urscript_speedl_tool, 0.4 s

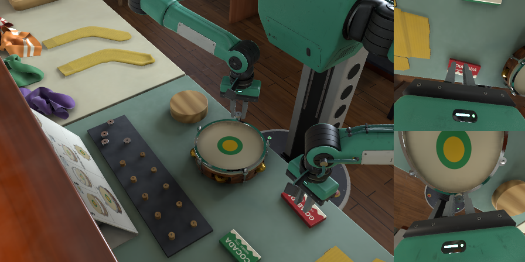R 117 787 862, 0 100 0, -97 0 24, 21. L 249 785 530, -1 100 0, -57 -1 82, 18. Base. Camera 877, -1 71 71, 100 1 0

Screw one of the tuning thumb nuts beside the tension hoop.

speedl(in_tool([-0.007, -0.002, 0.003, 0.00, 0.00, -0.01]), a=5) # right
rq_move(229) # right
speedl(in_tool([0.000, 0.000, 0.000, 0.00, 0.00, 0.00]), a=5) # left
rq_move(214) # left
set_base([0.000, 0.000, 0.000])
